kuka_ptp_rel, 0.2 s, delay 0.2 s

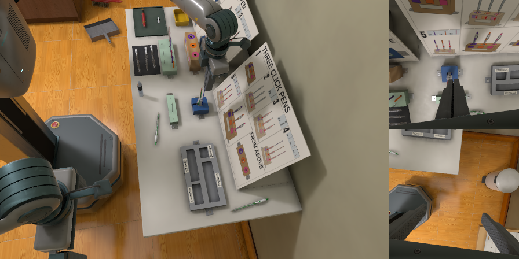R joints 28 113 -17 122 114 -90 23, 346 -534 287, 0 0 -100, 0 -100 0, 128. L joints 94 -3 -90 55 -86 92 -113, 700 -92 164, -1 0 -100, 15 -99 0, 2. Torso joints 662. Camera 528 -656 922, 12 46 -88, 99 -11 8

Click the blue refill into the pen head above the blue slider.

R: PTP_REL {A1 -0.03, A2 0.00, A3 0.06, A4 0.02, A5 0.01, A6 -0.01, A7 0.03}
L: PTP_REL {A1 -0.05, A2 1.06, A3 -0.01, A4 1.34, A5 -0.02, A6 -0.07, A7 0.28}
L: GRIP(0.0)
